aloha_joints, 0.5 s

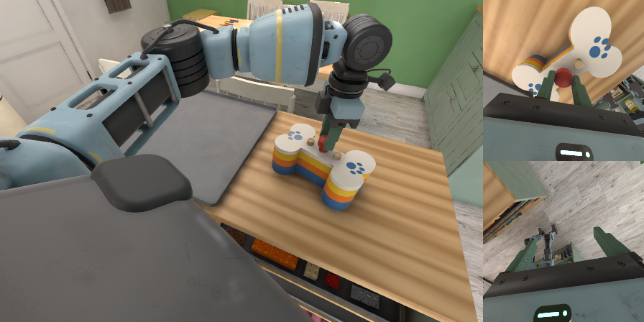R joints 17 132 13 119 129 -73 31, 384 -360 231, 1 0 -100, 0 -100 0, 110. L joints 118 34 -88 82 93 -95 2, 575 202 129, 0 0 -100, -73 -69 0, 33. Torso joints 432. Base. Head 46 46. Camera 157 58 463, 49 50 -72, 72 -70 0
[2.060, 0.585, -1.533, 1.427, 1.620, -1.654, 0.029, 0.30, 0.294, 2.306, 0.223, 2.083, 2.248, -1.272, 0.541, 1.00, 0.432, 0.000, 0.000, 0.000, 0.798, 0.801]

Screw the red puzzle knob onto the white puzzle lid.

[2.045, 0.587, -1.514, 1.432, 1.608, -1.666, -1.051, 0.25, 0.295, 2.306, 0.223, 2.084, 2.249, -1.272, 0.541, 1.00, 0.432, 0.000, 0.000, 0.000, 0.797, 0.801]
